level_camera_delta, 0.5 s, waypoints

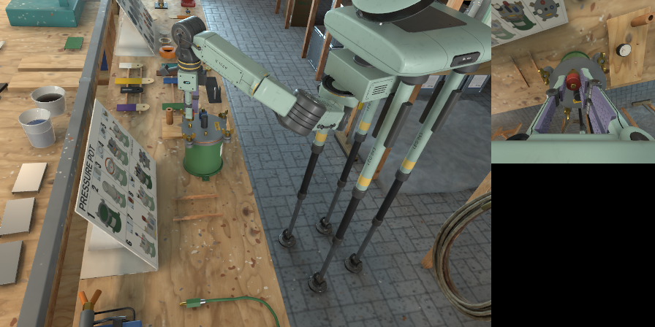R -106 653 934, 1 100 0, 7 0 100, 23. Base. Camera 879, 7 67 73, 100 -10 0

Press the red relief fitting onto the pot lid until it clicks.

R500520500500500500477 B500500500
